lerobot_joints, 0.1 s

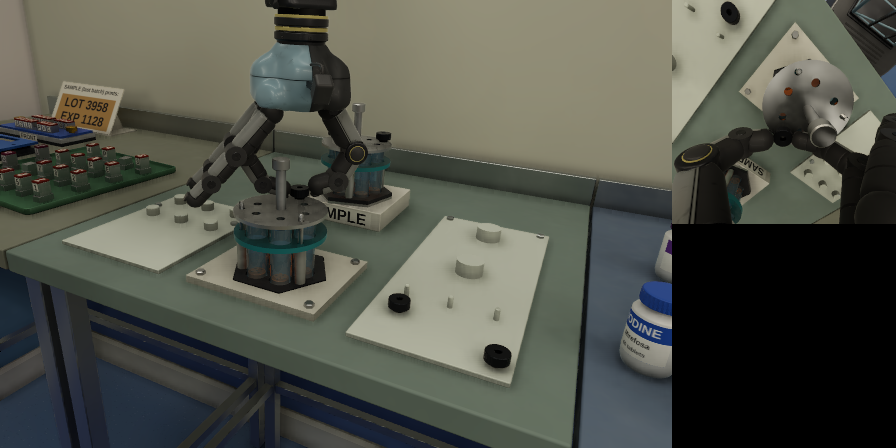R joints 17 77 -20 111 109 20 111, 459 -296 93, 0 0 -100, -45 89 0, 21, tips 0 -25 158, 30 123 159, 0 19 160, -30 120 161. Torso joints 954. Camera -119 -462 295, 91 18 -37, 21 -98 4
{"j1.pos": 17.4, "j2.pos": 77.0, "j3.pos": -19.6, "j4.pos": 110.9, "j5.pos": 109.1, "j6.pos": 20.3, "j7.pos": 111.0, "grip.pos": 14, "thumb_x.pos": 0.0, "thumb_y.pos": -24.7, "thumb_z.pos": 157.8, "index_x.pos": 30.3, "index_y.pos": 122.6, "index_z.pos": 158.9, "middle_x.pos": 0.0, "middle_y.pos": 19.4, "middle_z.pos": 160.4, "ring_x.pos": -30.3, "ring_y.pos": 120.5, "ring_z.pos": 160.7, "t1.pos": 954.1}

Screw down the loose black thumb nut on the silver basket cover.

{"j1.pos": 23.0, "j2.pos": 75.3, "j3.pos": -14.0, "j4.pos": 110.8, "j5.pos": 111.7, "j6.pos": 14.7, "j7.pos": 125.2, "grip.pos": 2, "thumb_x.pos": 0.0, "thumb_y.pos": -16.7, "thumb_z.pos": 154.8, "index_x.pos": 30.3, "index_y.pos": 117.6, "index_z.pos": 162.9, "middle_x.pos": 0.0, "middle_y.pos": 8.4, "middle_z.pos": 154.4, "ring_x.pos": -30.3, "ring_y.pos": 117.5, "ring_z.pos": 162.8, "t1.pos": 954.1}
